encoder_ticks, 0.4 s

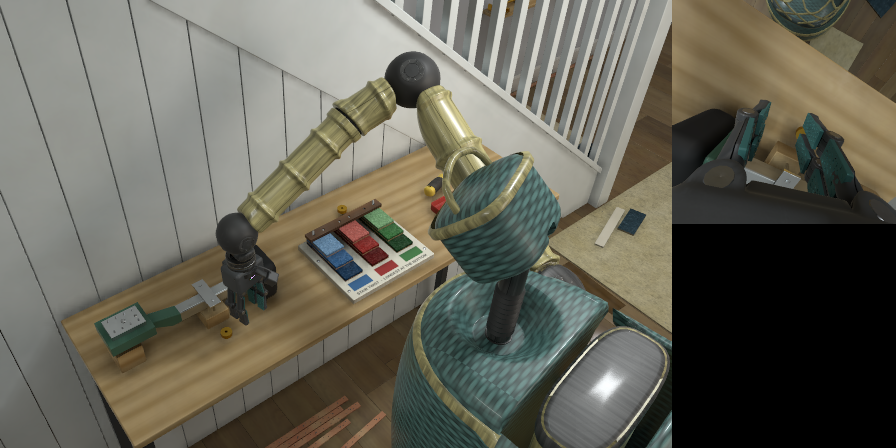R joints 123 15 57 111 -64 -60 75, 614 77 86, -1 -1 -100, -7 100 -1, 46. Torso joints 580. Camera -238 686 1289, 51 -53 -68, -72 -69 1
3447,2221,2693,3314,1317,1362,2905,46,580

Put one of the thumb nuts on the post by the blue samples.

3418,2153,2689,3230,1331,1377,2991,46,580
